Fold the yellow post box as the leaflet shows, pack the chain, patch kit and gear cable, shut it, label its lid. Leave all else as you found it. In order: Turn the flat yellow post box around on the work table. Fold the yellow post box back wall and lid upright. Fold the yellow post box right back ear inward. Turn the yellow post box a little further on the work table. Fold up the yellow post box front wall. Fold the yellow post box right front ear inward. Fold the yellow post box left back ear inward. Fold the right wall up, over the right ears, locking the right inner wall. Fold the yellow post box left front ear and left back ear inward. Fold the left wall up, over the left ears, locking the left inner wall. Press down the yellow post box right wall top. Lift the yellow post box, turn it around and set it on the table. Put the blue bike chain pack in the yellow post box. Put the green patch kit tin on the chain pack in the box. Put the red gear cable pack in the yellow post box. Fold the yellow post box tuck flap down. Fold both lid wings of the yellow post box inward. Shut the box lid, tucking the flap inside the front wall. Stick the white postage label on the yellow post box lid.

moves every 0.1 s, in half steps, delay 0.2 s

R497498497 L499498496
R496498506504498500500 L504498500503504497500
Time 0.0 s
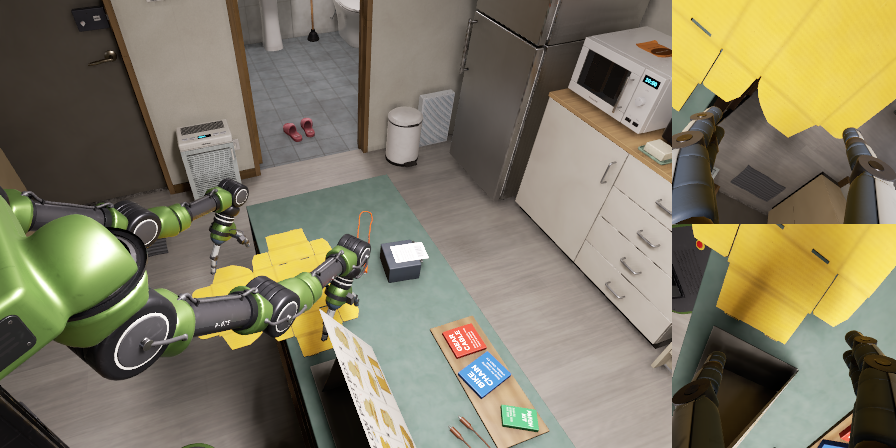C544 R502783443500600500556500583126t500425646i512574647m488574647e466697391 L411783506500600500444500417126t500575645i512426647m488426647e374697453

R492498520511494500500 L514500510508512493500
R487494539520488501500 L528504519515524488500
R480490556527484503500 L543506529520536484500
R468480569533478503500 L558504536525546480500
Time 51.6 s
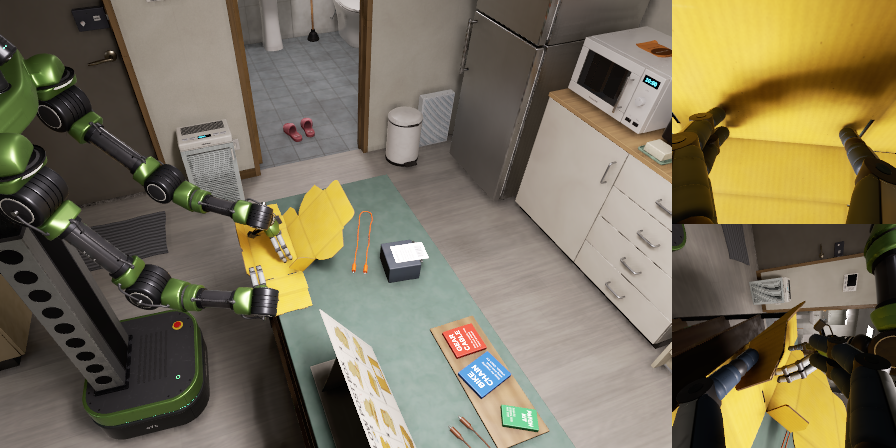C544 R439791490469529591491404527055t500463646i512535647m488535646e368759455 L450805538529595506471503596124t500571645i512430646m488431647e358738546

R516492573492500496500
R498498575493500498500 Lt500492503
R483504575495500498500 Li500513504
R467510567
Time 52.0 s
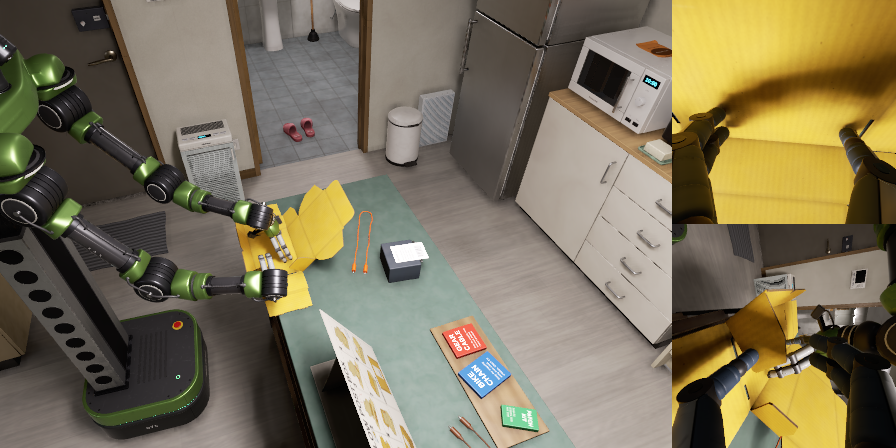C544 R441790502470534589490406532055t500463646i512535647m488535646e370757460 L450805538529595506471503596124t500571646i512430646m488431647e358738545

R456516559
R450520544 Li500514504
R453520528 Lt500491502
R475514501 Li500514505
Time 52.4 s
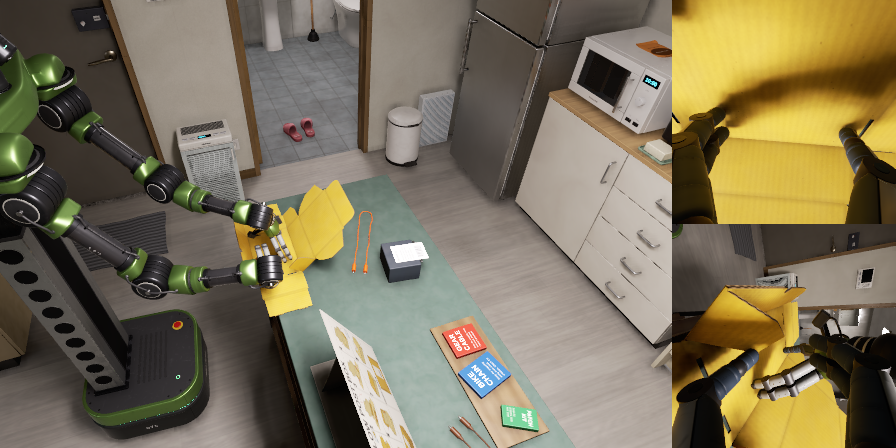C544 R435792511470535589489406533055t500463646i512535647m488535646e364762464 L450805538529595506471503596124t500571646i512430646m488431647e358738545

R499504473 Li500515505
R523494440
R535490421
R541488408 Li500517505
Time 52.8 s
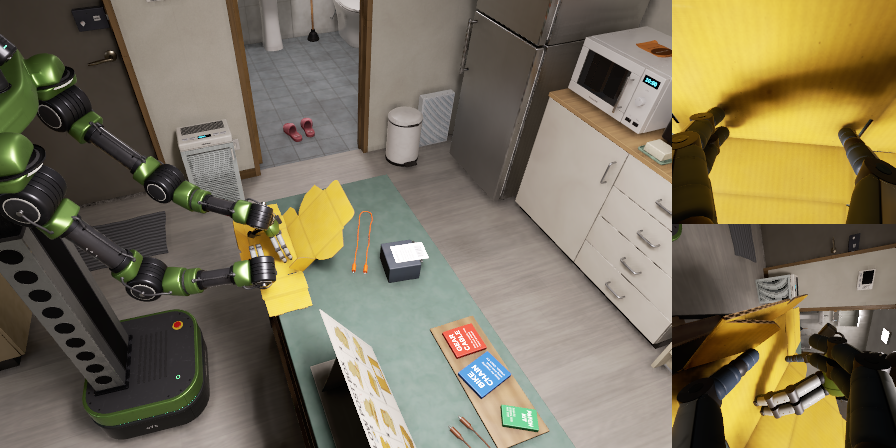C544 R433793508470534589489406532054t500464646i512535647m488535646e362763463 L450805538529595506471503596123t500570645i512429646m488431647e358738546

R541486408
R535488421 Li500517504
R528490436
R518494461 Lt500491503i500518504
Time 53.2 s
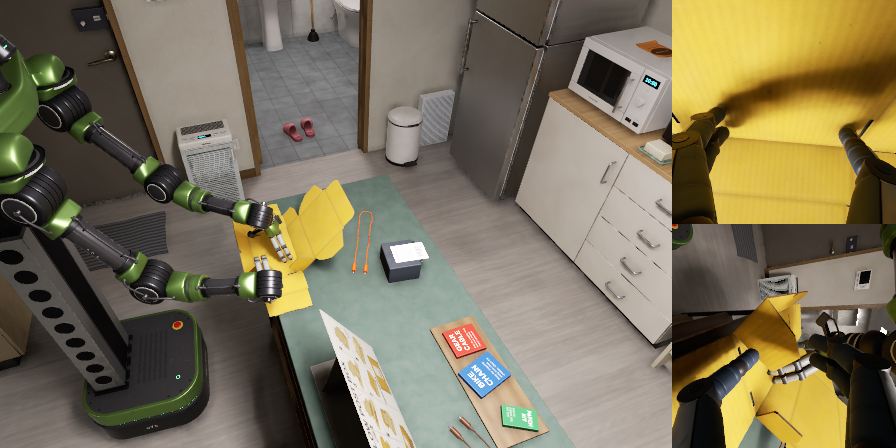C544 R439791493470534589489406532054t500464646i512535647m488535646e369758458 L450805538529595506471503596123t500571645i512429647m488431647e358739546

hold
hold
Li500518504
Lt500490503
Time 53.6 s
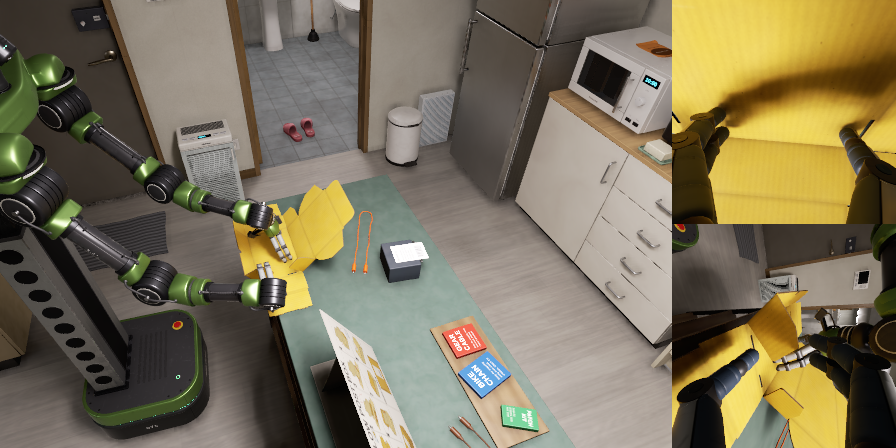C544 R442790488470534589489406532054t500464646i512535647m488535646e371757455 L450805538529595506471503596124t500571645i512430646m488431647e358739546

hold
R501500502500506504500t500508500i500491500m500492500 L489518504t500492504i500516505m500497500
R501496502501516508500t500512500i500488500m500488500 L489494504
R498492501503532514500t500512500i500488500m500488500 L491482503t500493504i500515506
R494486502506550517500t500504499i500497499m500498500 L491482503
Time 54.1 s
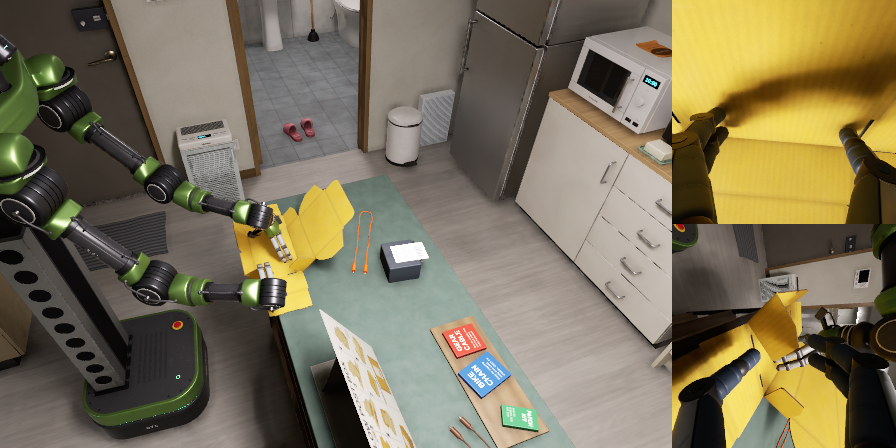C544 R442790488474533591494406533038t500472646i512527647m488527646e370757455 L449804538528596506471502596120t500567648i512432648m488429647e358739546

R490480502508564523500t500512496i500490497m500491498 L488486513t500503499i500509503
R489476504510574528500t500502500i500498500m500499500 L481492530501500502500t500507497i500499500
R491476503511578534500t500510497i500492498m500492498 L477494553500498504500t500507497i500489496
R495476504510580539500t500497502i500501501m500500501 L473496572498498507500t500505498i500487495
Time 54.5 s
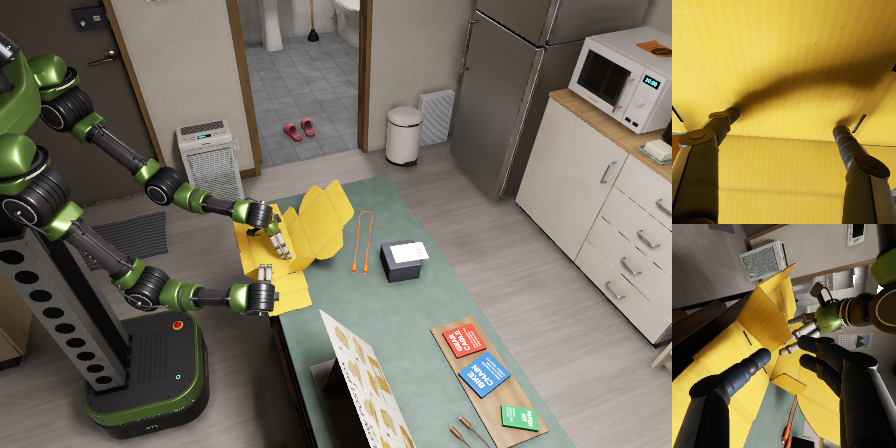C544 R442787488500528596514405528023t500481644i512520645m488521646e359764455 L448802540527596508471500596115t500568648i512443652m488428647e356742546

R496478508511578543500t500504499i500496499m500496499 L470498581498498507500i500489496
R499478513511576547500t500495502i500503501m500502501 L468498586496498508500
R499478522512572551500 L468496582496496508500
R503476531514568556500i500503501m500502501 L471496572
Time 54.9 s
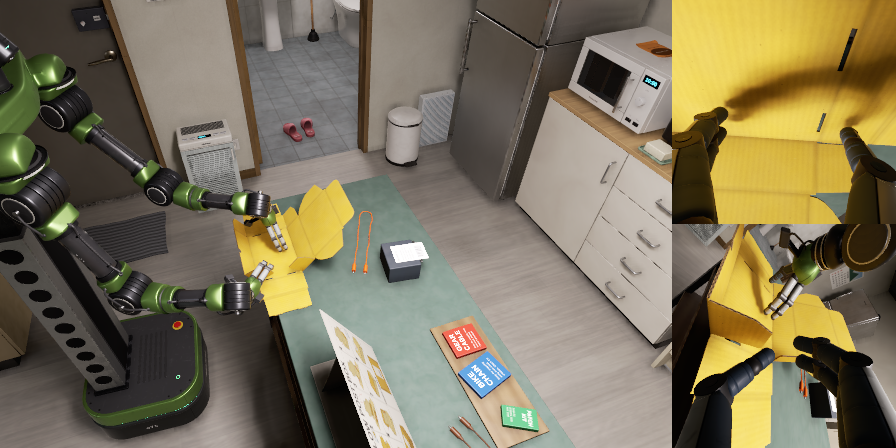C544 R443783489538528588546411508020t500482644i512518645m488519645e346770457 L444802553523597507470501595126t500572646i512430647m488428647e351748553

R506478538516566560500 L477504553498498505500
R508478544517562562500 L488516530
R508480546517562564500 L494528513
R509480548517562562500 L497532503
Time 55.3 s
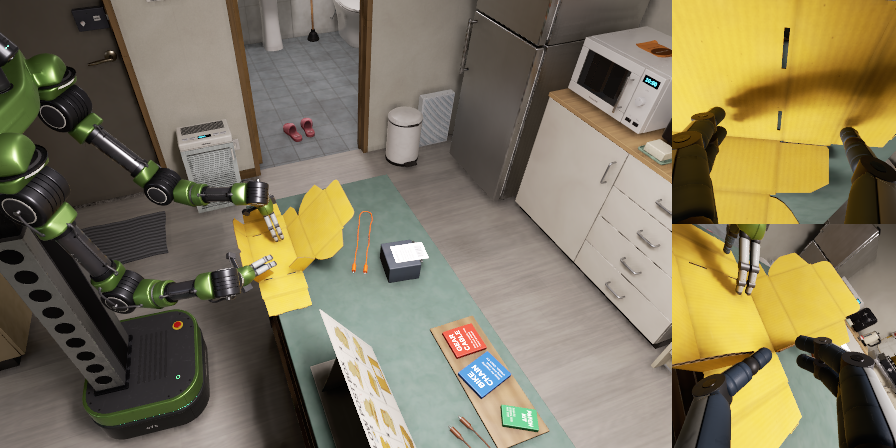C544 R444779495559538571571433478026t500478645i512521646m488521646e341771460 L440802563520598505469501595126t500572646i512429647m488428647e349752558

R509482548517564562500 L496526501
R508486550518564561500 L496520501
R510496552520560565500
R511506553520556567500
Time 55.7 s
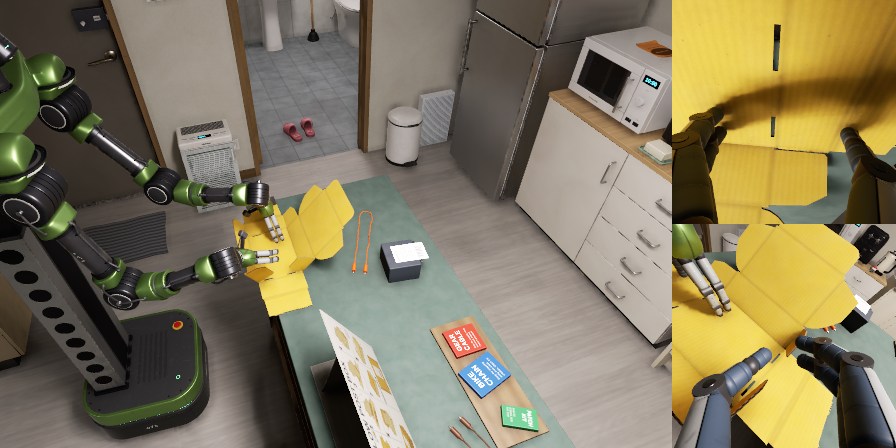C544 R446777502565555552575464444026t500478645i512521646m488521646e343771463 L440805563521598505469502595126t500573646i512428646m488428647e349752559

R512512555520552572500
R510516556520550572500 Li500502501
R512522555520550572500
R513534557517550568500
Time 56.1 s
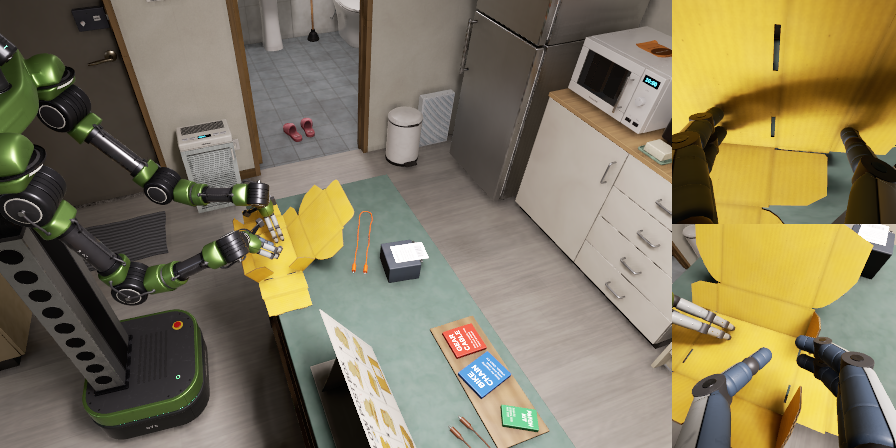C544 R448779513550577540557505418026t500478645i512521646m488521646e349769466 L440805563520598505469502595126t500573646i512428646m488428647e349751559

R512554551505542554500 Lt500499500
R511578543487530528500
R507592531472516506500
R505592519466506493500 Li500503502
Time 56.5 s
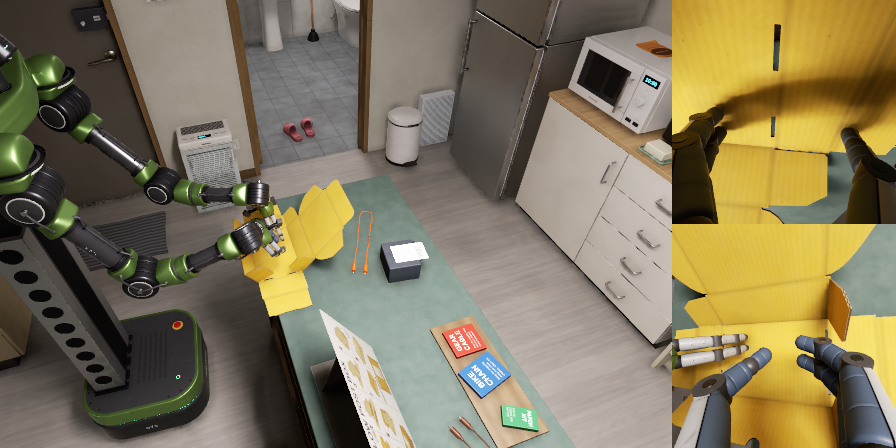C544 R450787520535588532534520408026t500478645i512521646m488521646e355766470 L440805563520598504469502595126t500573645i512428646m488428647e349751559

R502578512469500490500 L496518500
R500562506476500492500
R499548503485500493500
R500540500
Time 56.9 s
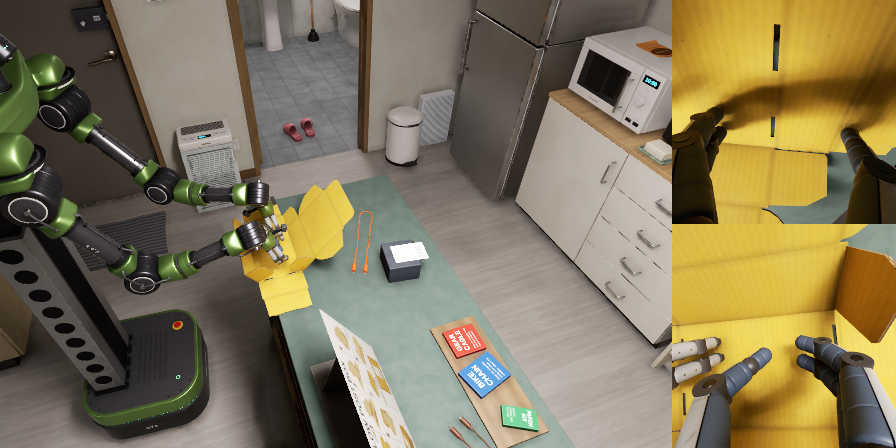C544 R451802522539591515532502405026t500478645i512521646m488521646e353767474 L440805563520598504469502595126t500573645i512428647m488428647e349751559

R500530500
R498528501 Li500504501
Rm500502503
R496526501
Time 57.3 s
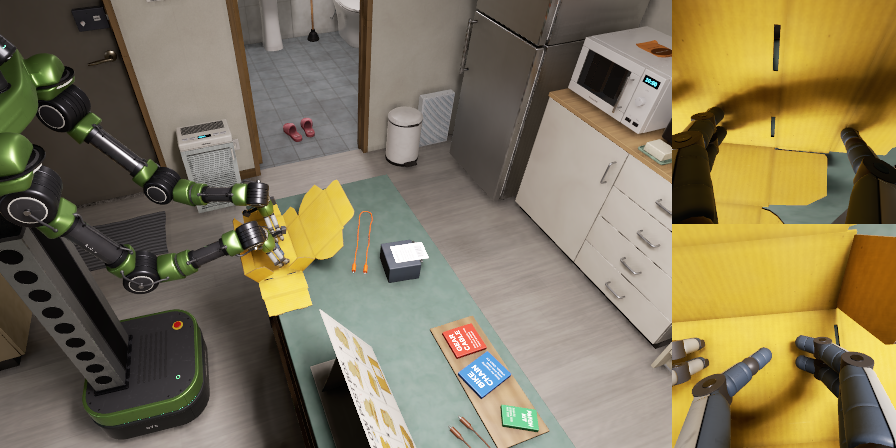C544 R451804522542590511531497405025t500478645i512521646m488519643e352767474 L440805563521598504469503595126t500573645i512428646m488428647e349751559

Rt500501500m500505504
Rt500505498i500497499m500502502 Lt500498501
Rt500509497i500493498m500499501 L496516500t500501501i500501502m500498500
Rt500510497i500492498m500497501 L496500500
L496480501t500502501m500498500
Rt500492503i500506502m500502506 L496456512i500501501
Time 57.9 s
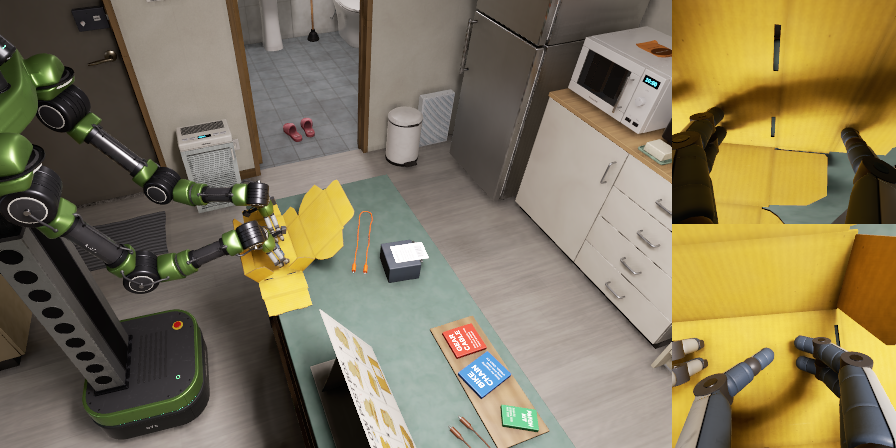C544 R451805522542590511532496405015t500486643i512515645m488519642e352767474 L440805563521598504469502595126t500574646i512428647m488427646e349751559

Rt500490503i500507502 L497454514t500501500i500499500
Rm500503507 Li500498499
Rt500496501m500504507 Lt500500499
Rm500505506 Li500499499
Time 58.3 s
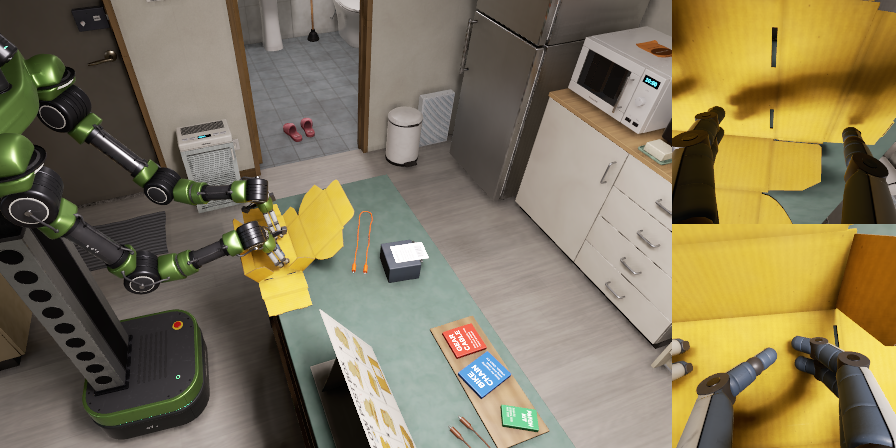C544 R451804522542590511531496405022t500480645i512519646m488519643e352767474 L439799564520598505469501595126t500575646i512427648m488426646e349752559

Rm500505506
R501502502500500500500
Rm500506506
R503504501m500507505
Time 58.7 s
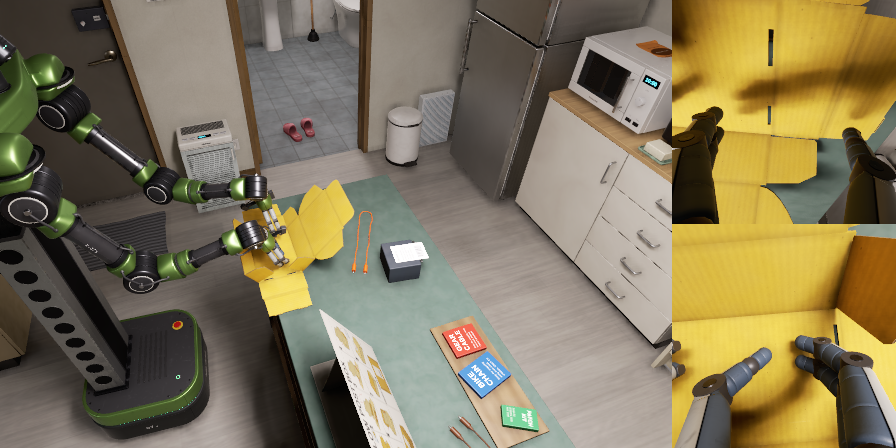C544 R451804522542590510531496405025t500478646i512520646m488519645e352767474 L439799565520598505469501595126t500575645i512427647m488426646e349752559

hold
Rm500507502
Rm500507502 Lt500498500i500501500m500502500
R497512497m500508501 L511490500495502498500t500490500i500510500m500510500
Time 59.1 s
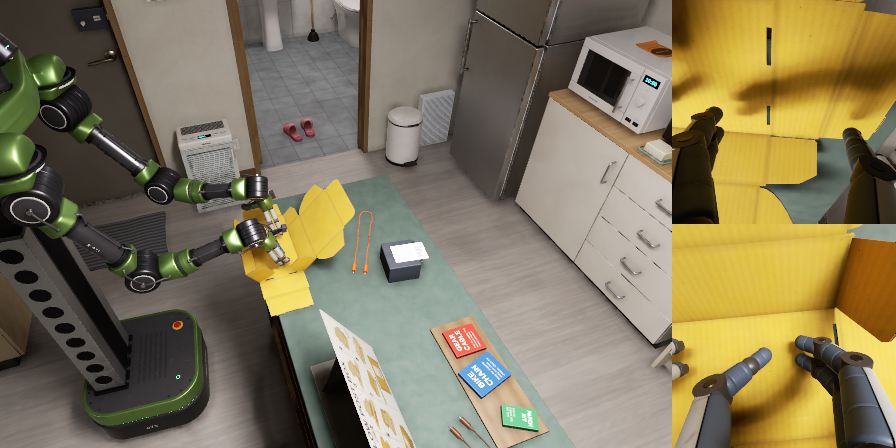C544 R451803523542590509531495405025t500478646i512520646m488519649e352767475 L439799565520598505469501595126t500575645i512426647m488426646e348752559

R497518497505498502500 L529476502486502497500t500488500i500511500m500512500
R497526497 L553456506475506494500t500488500i500510500m500511500
R497530497506498504500m500508501 L574438509465508492500t500489500i500510500m500511500
R497532497 L584424520457512488500t500497500i500499500m500501500
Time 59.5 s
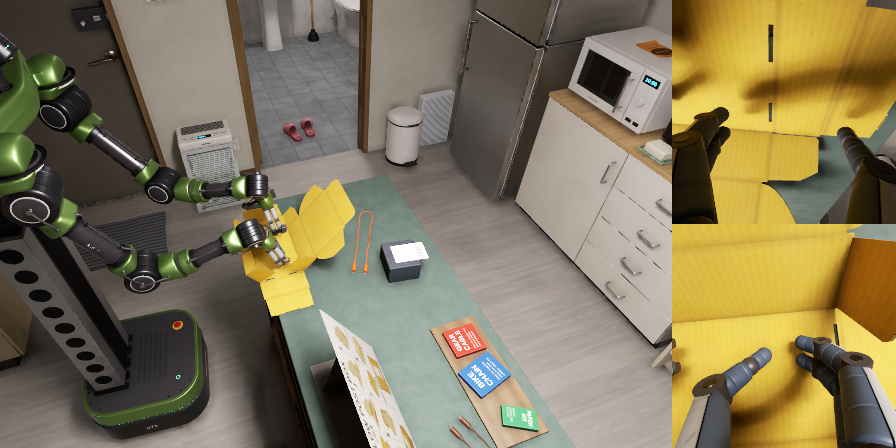C544 R452803522542590511532496405025t500478646i512520646m488520647e352767474 L442796565521598501470506595111t500565646i512437647m488437647e351749561

L585416535452514486500t500491501i500507501m500507501
L573416558449520483500t500496500i500503500m500504500
Rm500509505 L555418580446526480500i500502499m500503499
L522434601445536473500i500502499m500502499
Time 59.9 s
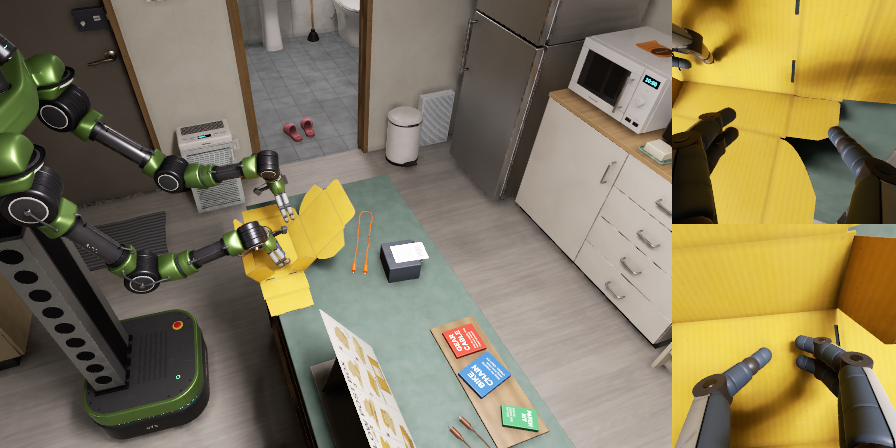C544 R452804522542590512532497405025t500478646i512520646m488520644e353767474 L456784568527593475478531592095t500555646i512442648m488444647e361740570

Rm500510506 L491454614448544468500i500503499
L459490613454550462500t500493500i500505500m500506500
Rm500510506 L437522602457554458500t500500499i500501500m500501500
Rm500510506 L430560571457554452500t500501500
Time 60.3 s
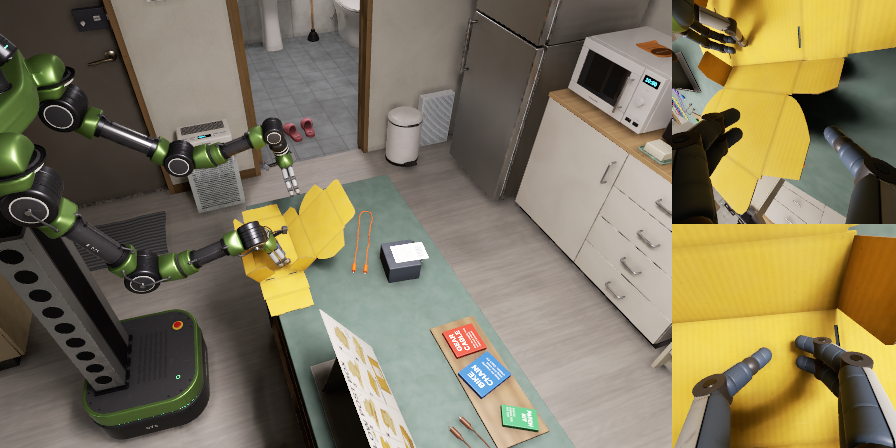C544 R452804522542590512532497405025t500478646i512520646m488520644e353767474 L459773584530575442504560580090t500554646i512446647m488447646e358740587

Rm500510506 L438590534455550448500m500498500
Rm500510506 L461602493454536451500
L487598460455520459500
L507576438464508473500
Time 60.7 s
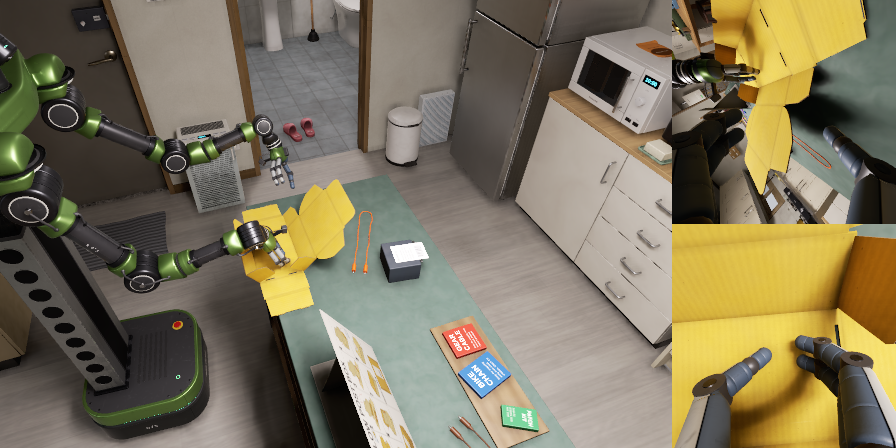C544 R452804522542590511532497405026t500478646i512520646m488521646e353767474 L448782595525549416544571555089t500554646i512447647m488448646e347748597

Rm500511506 L515552426477502485500
L510522424489500493500
L495496429
L477476443
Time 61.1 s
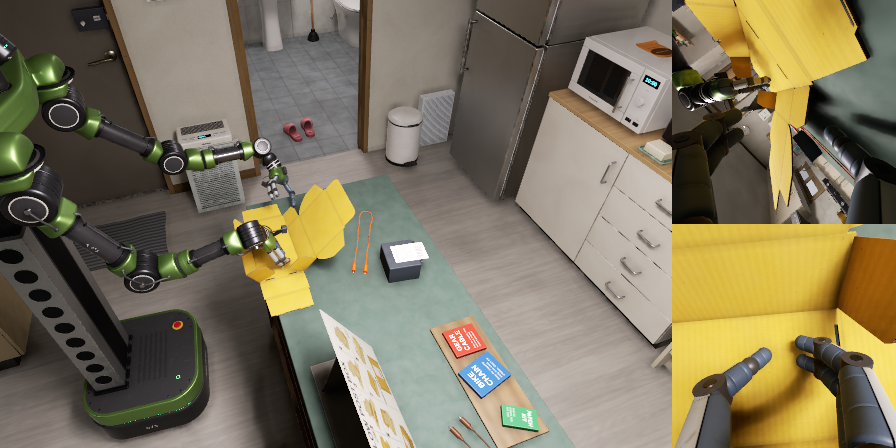C544 R452803522542590511532497405025t500478646i512520646m488520647e353767474 L449794583525526407559572537090t500554646i512447647m488448646e347750595

Rm500512505 L458462456
Rm500513505 L450460457
L450462450
L465470438
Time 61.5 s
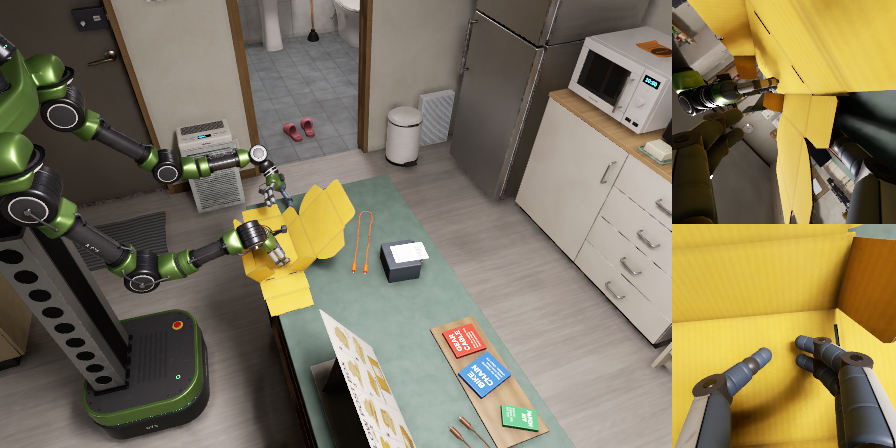C544 R452803522542590511532497405025t500478646i512520646m488520647e353767474 L444790576526526407559572537090t500554646i512447647m488448646e338758589

L482476428t500499500
L503484428
Rm500513504 L518492434
L522500466
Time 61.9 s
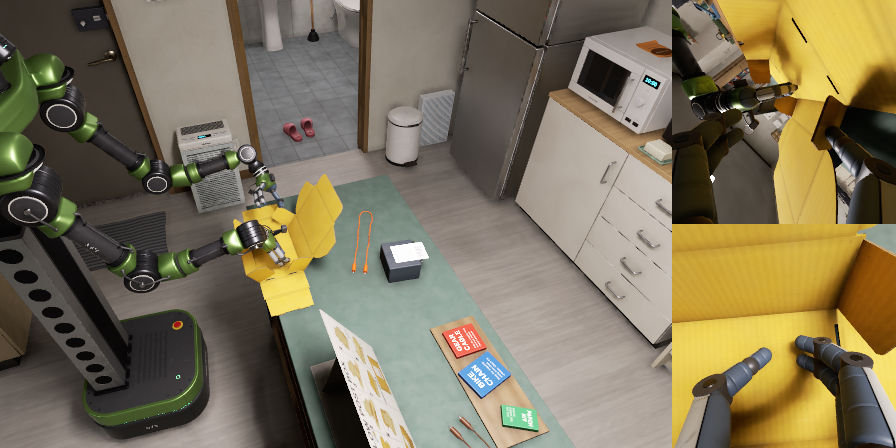C544 R452803523542590511532497405026t500478646i512520646m488521647e353767474 L438785565526526407559572537090t500555646i512447647m488448646e332763583

R497532497 L512508504t500498500
L503514544
L497520567
L497520572
